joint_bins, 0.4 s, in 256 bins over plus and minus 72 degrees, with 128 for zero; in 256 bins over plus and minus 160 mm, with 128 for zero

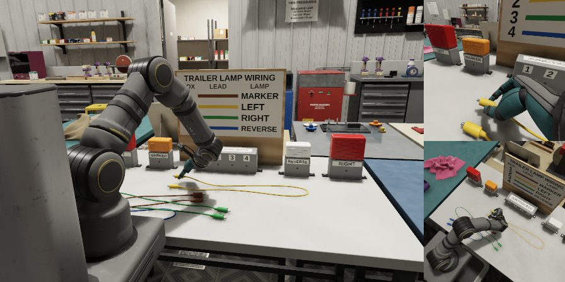R joints 17 42 -9 104 86 51 -79, 524 -31 33, -4 64 -76, 100 4 -2, 4, tips 13 26 104, 13 49 105, 5 37 57. Torso joints 513. Base. Camera -447 -358 463, 94 20 -29, 21 -98 -3

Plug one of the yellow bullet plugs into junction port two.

109 122 108 122 100 118 200 1 128 126 129 127 130 129 128 128 128 128 128 128 128
